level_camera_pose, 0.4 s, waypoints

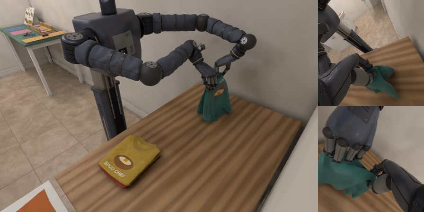R 233 516 866, 3 100 -2, 79 -3 -62, 7, tips 17 41 122, 21 64 125, 4 63 124, -12 59 122, -28 61 109. L 325 505 957, 4 100 -2, 91 -5 -41, 0, tips 19 -46 122, 22 -63 127, 4 -57 125, -13 -51 122, -27 -53 109. Base. Camera 1509, -3 59 81, 100 5 0
R558629467503600498579497438007t500500500i500500500m500500500r500500500l500500500 L581626489504600498591495459000t500500500i500500500m500500500r500500500l500500500 B500500500

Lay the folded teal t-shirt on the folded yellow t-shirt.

R555612456506600498591493459000t501513495i500490497m500495498r500501500 L572609484509600497597490478000t501468481i497529487m501512494r500501500
